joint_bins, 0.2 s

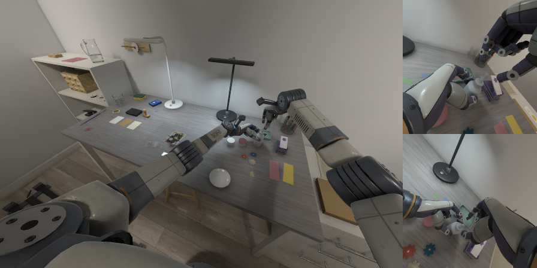R joints 79 5 -60 40 51 -64 16, 785 -52 156, 0 0 -100, 97 26 0, 25, tips 15 19 124, 15 74 125, 6 44 74, -10 40 66, -21 39 60. L joints 62 -2 -36 20 99 -35 -6, 785 -46 67, 0 -89 -46, -100 0 0, 32, tips 14 -22 124, 24 -69 125, 8 -70 125, -10 -43 56, -22 -42 51. Torso joints 616. Base. Camera 126 33 586, 69 30 -66, 39 -92 0

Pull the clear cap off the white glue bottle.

127 129 128 130 128 128 129 37 128 132 128 128 123 128 128 128 128 128 128 128 128 128 128 128 128 128 129 128 128 129 46 128 128 128 128 128 128 128 128 128 128 128 128 128 128 128 128 128 128 128
